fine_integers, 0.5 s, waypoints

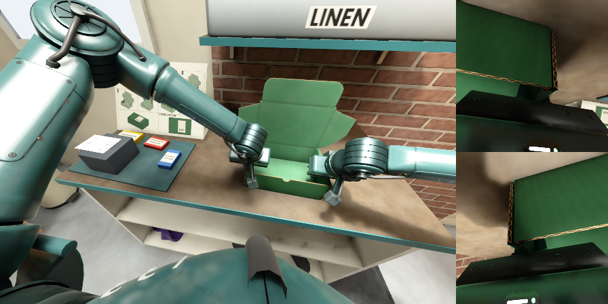R 474 -213 23, 51 -2 -86, 5 100 0, 9. L 485 7 23, 51 -2 -86, 4 100 0, 10. Base. Head 10 42. Camera 112 14 406, 73 13 -67, 17 -99 0
47419,-21336,2261,625,25994,-116,915,48542,654,2278,575,26090,-166,953,0,0,0,1729,7329

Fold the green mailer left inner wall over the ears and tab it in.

47424,-21344,2179,620,25974,-117,2416,48647,665,2200,572,26063,-173,2278,-3,-2,0,1721,7327
